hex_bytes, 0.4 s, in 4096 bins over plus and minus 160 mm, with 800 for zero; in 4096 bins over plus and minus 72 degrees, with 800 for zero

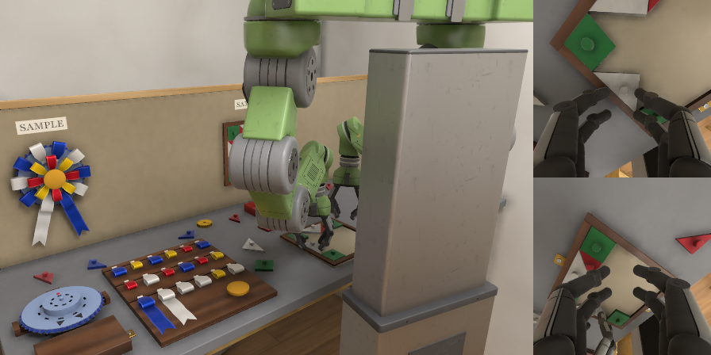R 248 520 1238, -3 100 -9, 97 1 -26, 32, tips 18 -24 147, 18 24 147, -18 24 147, -18 -24 147. L 133 559 1112, 0 100 0, 99 0 -10, 33, tips 19 24 147, 18 -25 147, -18 -24 146, -18 25 147. Base. Camera 1452, 0 31 95, 100 0 0

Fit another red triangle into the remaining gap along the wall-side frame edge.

7A96877B280181B7B0C0D8008008008008008008008008008008008006E570A6837FE7FE51FBE38008008008008008008008008008007EA7FA800800800
